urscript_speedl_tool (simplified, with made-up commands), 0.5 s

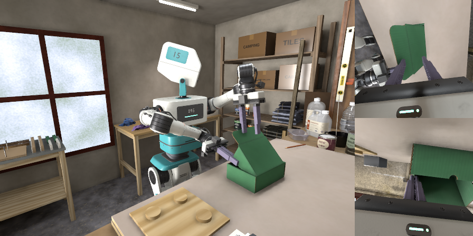R 248 372 759, 52 23 -83, 85 -2 53, 2. L 315 243 793, 9 99 -13, 54 -16 -82, 56. Base. Camera 502, -1 22 98, 100 3 0

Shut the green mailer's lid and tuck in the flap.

right: speedl(in_tool([0.000, 0.000, 0.000, 0.00, 0.00, 0.00]), a=5)
right: rq_move(255)
left: speedl(in_tool([0.000, -0.042, 0.075, 0.00, 0.00, 0.00]), a=5)
left: rq_move(144)
set_base([0.000, 0.000, 0.000])
